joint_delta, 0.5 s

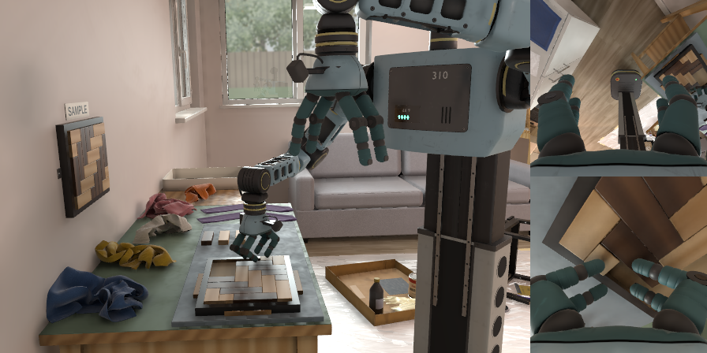R joints -17 44 -4 113 40 -88 13, 336 -348 32, 0 0 -100, 100 9 0, 29, tips 19 -23 109, 19 23 109, -19 23 109, -19 -22 109. L joints 104 20 -87 64 -82 102 -44, 560 109 396, 0 0 -100, 0 -100 0, 112, tips 19 66 131, 19 -66 131, -19 -66 131, -19 66 131. Torso joints 817. Camera 1074 537 491, -65 -74 -20, -75 66 -2

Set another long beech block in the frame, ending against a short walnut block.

R351508717504572507530499t500500499i500500500m500500500r500500500 L500500500501500500500500
